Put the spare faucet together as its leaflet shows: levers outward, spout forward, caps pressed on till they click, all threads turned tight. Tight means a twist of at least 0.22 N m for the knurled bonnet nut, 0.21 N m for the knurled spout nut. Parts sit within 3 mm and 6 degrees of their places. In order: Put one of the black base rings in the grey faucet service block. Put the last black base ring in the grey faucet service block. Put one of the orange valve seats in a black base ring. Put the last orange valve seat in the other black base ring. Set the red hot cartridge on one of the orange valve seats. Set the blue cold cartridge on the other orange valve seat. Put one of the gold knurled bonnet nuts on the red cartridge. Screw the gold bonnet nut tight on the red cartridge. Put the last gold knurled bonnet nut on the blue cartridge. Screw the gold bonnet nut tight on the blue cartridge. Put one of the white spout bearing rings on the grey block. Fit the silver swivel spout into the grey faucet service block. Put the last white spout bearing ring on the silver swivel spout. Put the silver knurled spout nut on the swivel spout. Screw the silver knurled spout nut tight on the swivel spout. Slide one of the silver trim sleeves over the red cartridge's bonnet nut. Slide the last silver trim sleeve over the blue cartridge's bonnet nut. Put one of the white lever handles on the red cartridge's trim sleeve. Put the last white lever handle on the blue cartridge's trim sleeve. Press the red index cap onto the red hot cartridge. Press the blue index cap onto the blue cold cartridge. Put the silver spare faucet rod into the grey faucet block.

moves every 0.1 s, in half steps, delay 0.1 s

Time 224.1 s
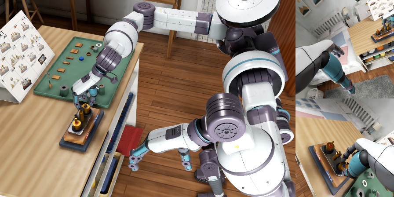C543 R444746492500600500405500469013t514535654i530580655m509555587e506697611 L520677369500600501600500495119t521514652i530370654m506370654e613712363

Rt511512497
Rt504499500i496501500
R500500500t502496500i499504500
Rt500495500i500505500
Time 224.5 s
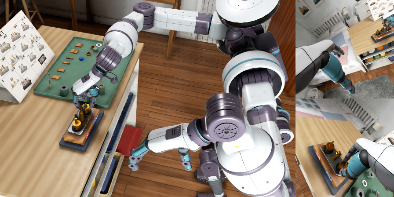C543 R444746493500600500405500469017t521532654i523583655m509555587e506697611 L520677369500600501600500495119t521514652i530370654m506370654e613712363

Rt495497500i505503500
Rt487502500i512499500
Rt481507500i517493500
Rt483511499i516490499
